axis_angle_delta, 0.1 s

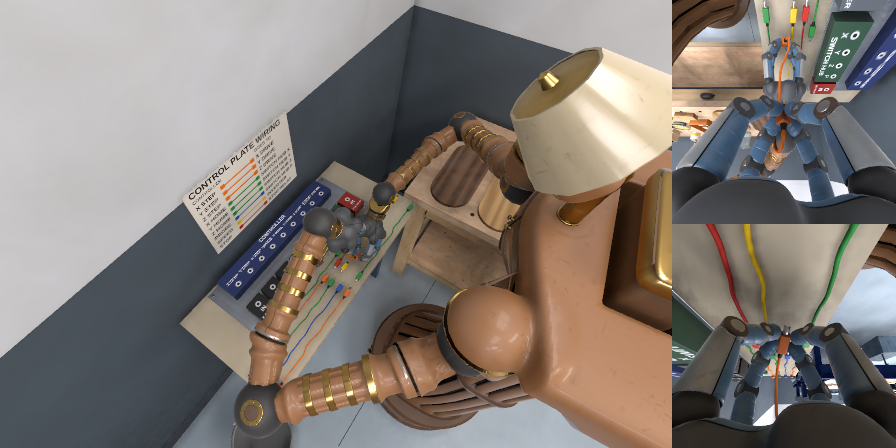R 470 -55 38, 4 50 -87, -65 67 36, 18, tips 0 -19 176, 17 9 176, 2 18 176, -15 -10 174. L 476 19 303, -4 -50 -86, 76 55 -35, 9, tips 0 14 178, 16 1 178, 1 -14 178, -13 0 177. Base. Camera 230 510 1221, 28 -46 -84, -86 -50 -1

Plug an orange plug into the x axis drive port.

right gripper: 2.1; thumb: 0.0 -0.3 -0.1; index: 0.4 -0.1 0.0; middle: -0.1 0.4 -0.1; ring: -0.5 0.2 0.1
left position: 0.0 0.0 0.0; gripper: 0.0; thumb: 0.1 -2.9 -2.2; index: -4.2 -0.2 -3.6; middle: -0.3 4.1 -3.4; ring: 3.8 0.2 -3.0
base: 0.0 0.0 0.0
